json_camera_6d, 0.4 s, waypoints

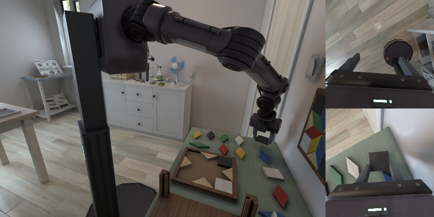R 471 142 745, 22 82 52, 71 24 -67, 53. L -148 -230 1216, -1 94 34, 54 29 -79, 110. Base. Camera 442, 1 -94 -34
{"right": {"position": [0.471, 0.142, 0.745], "rotation": [0.673, -0.515, 0.531, 0.707, 0.238, -0.666], "gripper": 0.053}, "left": {"position": [-0.148, -0.230, 1.216], "rotation": [0.839, -0.178, 0.514, 0.544, 0.287, -0.788], "gripper": 0.110}, "base": [0.000, 0.000, 0.000]}

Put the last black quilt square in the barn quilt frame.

{"right": {"position": [0.341, 0.156, 0.687], "rotation": [0.878, -0.412, 0.244, 0.388, 0.314, -0.867], "gripper": 0.048}, "left": {"position": [-0.149, -0.230, 1.215], "rotation": [0.839, -0.180, 0.513, 0.544, 0.287, -0.788], "gripper": 0.110}, "base": [0.000, 0.000, 0.000]}
